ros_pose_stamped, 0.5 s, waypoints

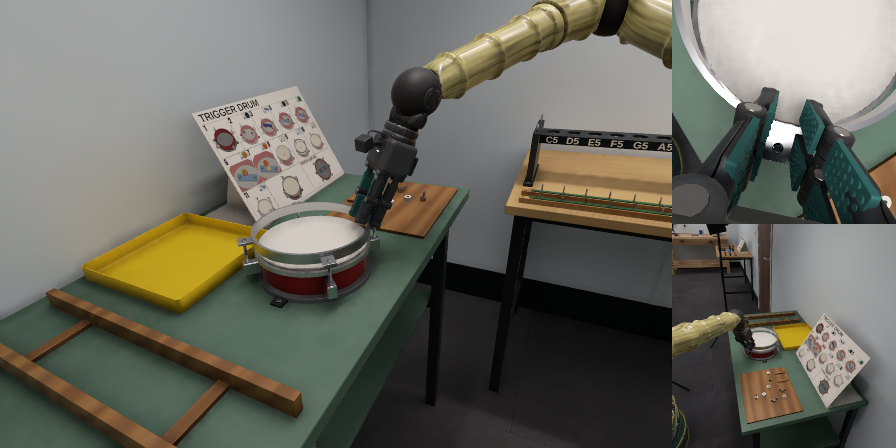R 760 -171 92, 31 28 -91, 67 -74 0, 21. Base. Camera 490 482 417, 41 -80 -44, -90 -43 -6
pose: {position: {x: 0.7596, y: -0.1711, z: 0.0920}, orientation: {x: -0.912, y: -0.351, z: -0.199, w: 0.077}}
gripper: {position: 0.0214}
base: {forward: 0.0000, left: 0.0000, turn_left: 0.000}

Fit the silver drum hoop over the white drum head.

pose: {position: {x: 0.7600, y: -0.1710, z: 0.0765}, orientation: {x: -0.910, y: -0.350, z: -0.205, w: 0.080}}
gripper: {position: 0.0123}
